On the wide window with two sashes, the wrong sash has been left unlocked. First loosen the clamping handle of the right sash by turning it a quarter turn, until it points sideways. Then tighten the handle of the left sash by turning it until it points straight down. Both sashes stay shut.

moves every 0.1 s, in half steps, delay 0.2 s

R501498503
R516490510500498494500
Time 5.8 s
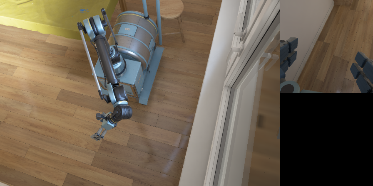C567 R394827326425564482509536593120

R537480522498494487500
R561466537496492475500
R581458546497490467500
R591454554499488461500
R598452554500488460500
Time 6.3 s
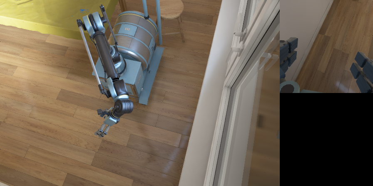C567 R405822333437574478511536593120

R598452554500488460500
R598452552500488460500
R596452551500488460500
R597454549500490458500
R598454548500490458500
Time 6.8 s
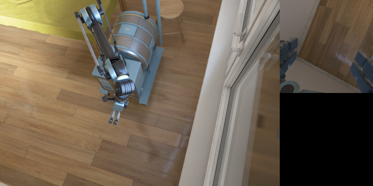C567 R429810346468591473513532594120

R600454548502490458500
R600452548502490458500
R598452546502490458500
R598454546500492458500
R597454545500492458500
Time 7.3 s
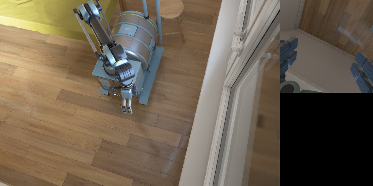C567 R454799357503596473515526595120

R597454545500490458500
R597454543502490458500
R597454545501492456500
R597454543501492456500
R597452545500492458500
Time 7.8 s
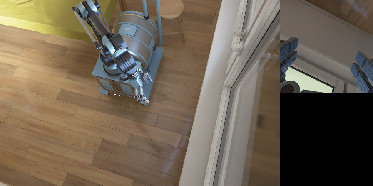C567 R478788368538589476517519597120

R595452542500492458500
R595452544498492457500
R593454542498492457500
R595454542500492458500
R593452542500492458500
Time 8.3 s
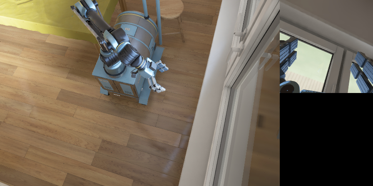C567 R501776379568570479516513598120

R595452544498494457500
R595452544499494455500
R595450544501494456500
R595450544502496458500
R588452544501498460500
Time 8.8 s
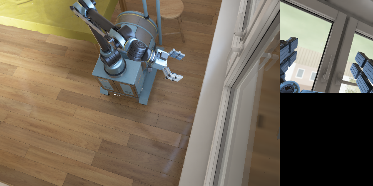C567 R525764390590541484515507599120

R576460538501498466500
R556470528503498473500
R539478520502500482500
R523488512501500490500
R511494506
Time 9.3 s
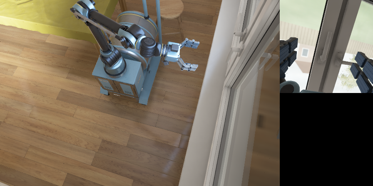C567 R542755398597518485515501599120

hold
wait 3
R503500503
R504498506
hold
hold
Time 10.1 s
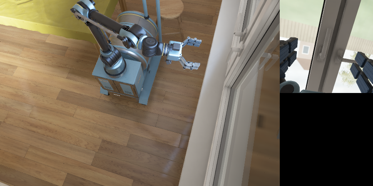C567 R543754398598516485515500599120

hold
R532500501500500500460
R561502496500500500460
R590506492500500500460
R595506489500500500460
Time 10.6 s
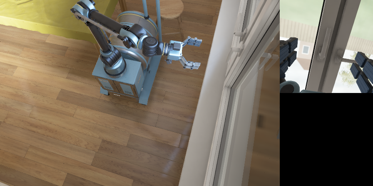C567 R547754398598516485515500599117

R604510488500500500463
R600512489
R584510492
R561508494
R537504496
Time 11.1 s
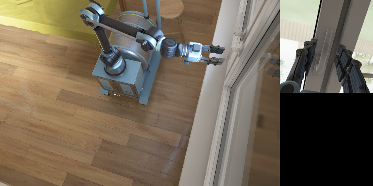C567 R571756395598516485515500599050

R522502499
R510500501
hold
hold
R501498504500498500460
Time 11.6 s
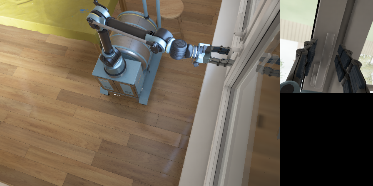C567 R578758394598516485515500599050

R501498504500500500460
R501500503500500500460
R501500504500500500474
R502500505
hold
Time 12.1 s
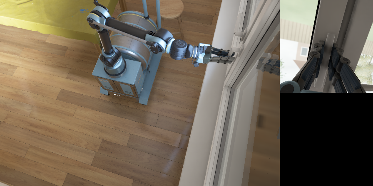C567 R578757394598516486515500599016

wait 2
R501500498490500503500
R499498491479500505500
R498498482466500511500
R497496478459500513500
R496492475457500514500
R496490475455500514500
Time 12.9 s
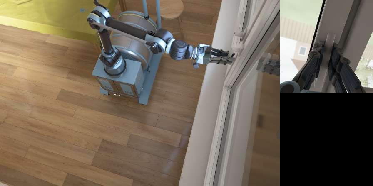C567 R577757391597518484514513598016

R496488475455500514500
R495486477455502514500
R497484478455502514500
R497482480455502514500
R498480480455500514500
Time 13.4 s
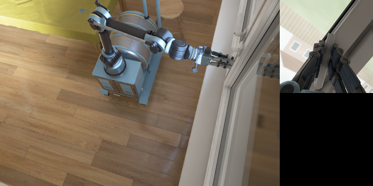C567 R575755385595522477510547588016

R498478482455500514500
R499476485455500512500
R499476485455500512500
R500474487455500512500
R500472489455500512500
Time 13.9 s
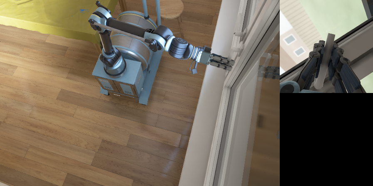C567 R574751380592523469503575566016

R501472492455500512500
R500472494457500512500
R502470494457500512500
R503470497455500512500
R504468499457500512500
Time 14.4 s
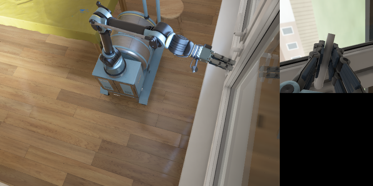C567 R573745377590521462494593537016

R504470501458500511500
R505474504465500509500
R506480506475500506500
R506488506
R506492506491498501500
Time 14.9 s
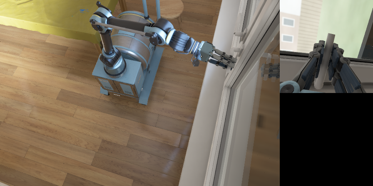C567 R573739376588516456485599506016

hold
hold
R506492506494500500500
hold
hold
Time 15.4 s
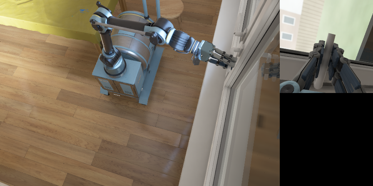C567 R573739376588516456484599504016

R506492506493500502534
hold
hold
hold
hold
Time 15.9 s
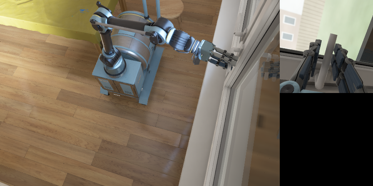C567 R573738376588515455484599502050

hold
R501500509500500500500
R487496525500498500500
R475494546500496500500
R471492575502494501500
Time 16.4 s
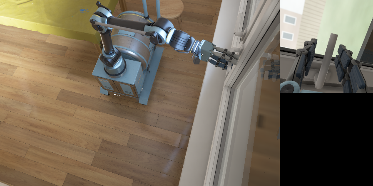C567 R572738377589515456484599501050

R481492595504490501500
R495494611504486499500
R509496612504484499500
R522498610504482499500
R531500609504482499500
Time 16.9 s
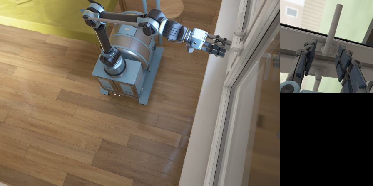C567 R567736399592515465485599502050

R543504606506482500500
R550504603506482500500
R563506592504482499500
R570508582503484499500
R570510561502488501500
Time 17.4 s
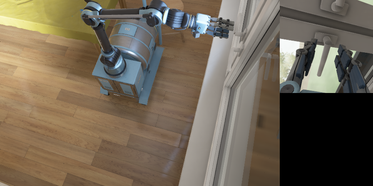C567 R577737424597515480485599504050

R561508539502492501500
R542506519
R526504509
R511502506
R507502505
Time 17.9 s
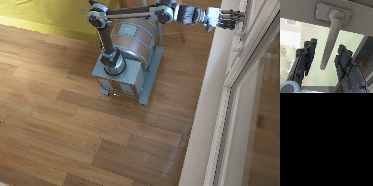C567 R590738433598515486485599505050

hold
R503500503499500502460
R501500504499500502460
R502500505500500500460
R502500505500500500463
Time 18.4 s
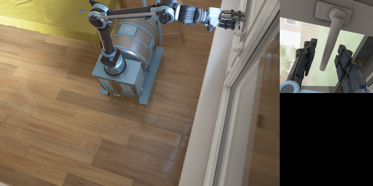C567 R590739432598516486485599504037

hold
hold
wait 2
R502504505490500505500
R505512504478500507500
R505522504466500511500
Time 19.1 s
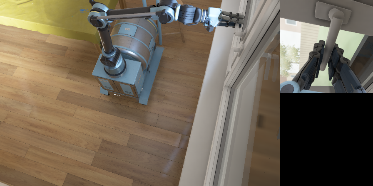C567 R590739432598516486485599505016

R506526502457500514500
R504528499454500516500
R504530499453500517500
R505528498453500517500
R504528495453500517500
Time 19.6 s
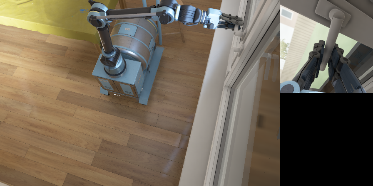C567 R590745432596519481477594476016

R504526495453500517500
R503526492453500517500
R503524491452500517500
R502524488451500519500
R502522488451502519500
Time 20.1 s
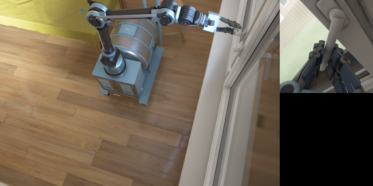C567 R589751429594521474468578446016

R501520485451502519500
R501518485452502517500
R500516483452502517500
R500514481452502517500
R498512480451502519500
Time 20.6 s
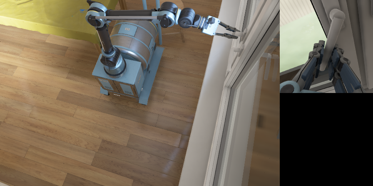C567 R587755424592521467461551424016

R499508478449502518500
R499506478450502516500
R500504477450500516500
R500502477452502517500
R500498481459502515500
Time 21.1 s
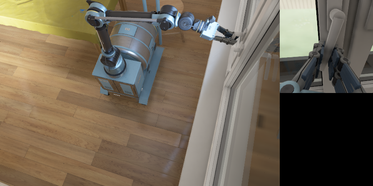C567 R585758418590518460457517412016

R502498488469502510500
R504496495478500507500
R506496500
hold
hold
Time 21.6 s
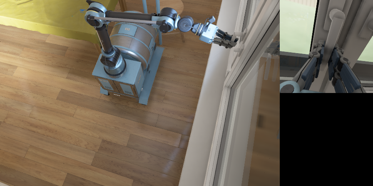C567 R584758414589516456456499410016

R508496503490502503534
hold
hold
R504500508495500502500
hold
hold
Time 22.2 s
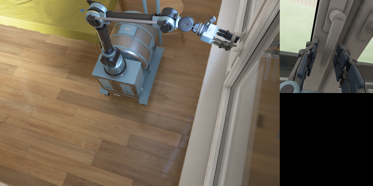C567 R585757413588515455455496411050

R492496512
R470492523
R447486536500500500540
R430482547500500500540
R421474550500500500540
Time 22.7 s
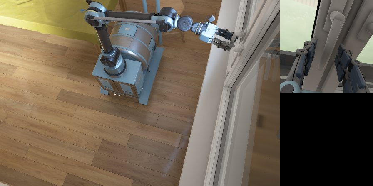C567 R581757416588515455456495411050

R417470553500500500540
R420466552500500500536
R422462551
R433464546
R446472538
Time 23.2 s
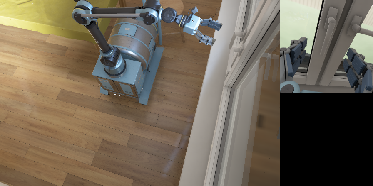C567 R560749426588515456456495410091

R467482527
R488492515
hold
hold
hold
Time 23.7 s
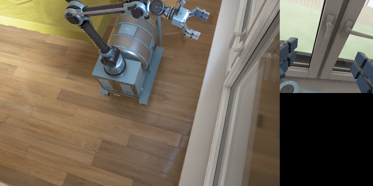C567 R550744432588515456456495410120

hold
hold
hold
hold
hold
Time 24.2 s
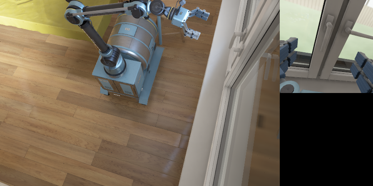C567 R550744432588515456456495410120

hold
hold
hold
hold
hold
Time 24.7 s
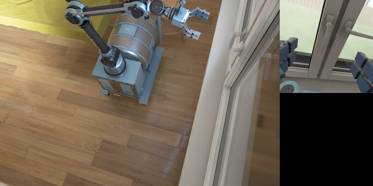C567 R550744432588515456456495410120

done
